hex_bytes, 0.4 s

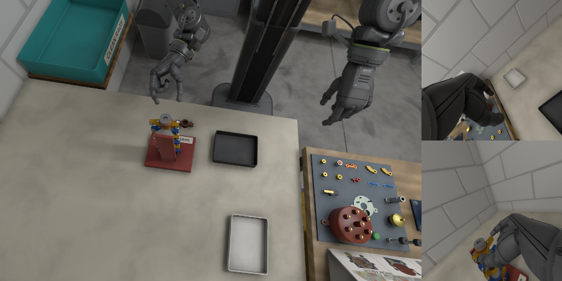R -59 475 314, 18 49 -85, -97 -4 -23, 27, tips 13 12 104, 12 67 105, 5 37 62, -8 34 55, -18 33 50. L 297 388 248, 0 100 0, 11 0 99, 26, tips 12 -13 105, 13 -65 105, 5 -37 62, -9 -34 56, -18 -33 50. Base. Camera 748, 10 91 39, 99 -11 0

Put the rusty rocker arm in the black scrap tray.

5DD74A7C69C160E5DBA988008008008008008008008008008008008008008008008048047FD800800800AED800800800800800800800800800800800800800800800800800800
